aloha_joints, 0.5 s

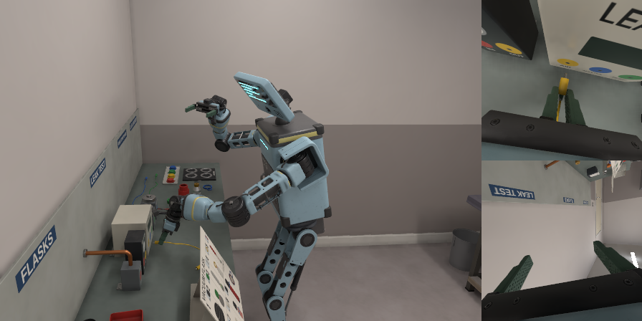R joints 72 42 -13 128 -100 65 10, 423 -146 1396, 58 81 -7, -81 57 -11, 110. L joints 71 21 -76 71 44 -67 49, 610 133 857, 42 -2 -91, -6 -100 0, 13. Torso joints 504. Base. Camera 509 1682 1776, -16 -93 -32, -99 16 2
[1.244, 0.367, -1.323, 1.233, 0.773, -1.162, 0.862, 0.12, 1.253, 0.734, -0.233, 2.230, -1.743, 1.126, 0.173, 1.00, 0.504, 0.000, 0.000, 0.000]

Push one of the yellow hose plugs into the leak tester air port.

[1.263, 0.319, -1.311, 1.120, 0.795, -1.130, 0.799, 0.00, 1.253, 0.734, -0.233, 2.230, -1.743, 1.126, 0.173, 1.00, 0.504, 0.000, 0.000, 0.000]
